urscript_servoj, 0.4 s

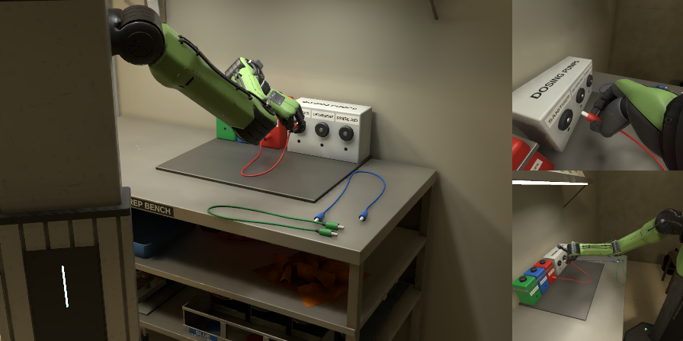R joints 13 47 92 -106 129, 445 -583 114, 38 -32 -87, -66 -75 -1, 11, tips 15 34 124, 24 60 125, 6 60 124, -10 44 55. Torso joints 700. Base. Camera -1318 -166 654, 92 -16 -35, -18 -98 0
servoj([0.2259, 0.8247, 1.6092, -1.8584, 2.2595])
rq_move(227)
set_thumb([0.015, 0.034, 0.124])
set_index([0.024, 0.060, 0.125])
set_middle([0.006, 0.060, 0.124])
set_ring([-0.010, 0.044, 0.055])
set_torso([0.700])
set_base([0.000, 0.000, 0.0000])

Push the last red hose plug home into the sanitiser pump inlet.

servoj([0.2100, 0.7543, 1.5175, -1.7429, 2.2815])
rq_move(255)
set_thumb([0.020, 0.062, 0.112])
set_index([0.021, 0.044, 0.119])
set_middle([0.005, 0.047, 0.118])
set_base([0.000, 0.000, -0.0003])
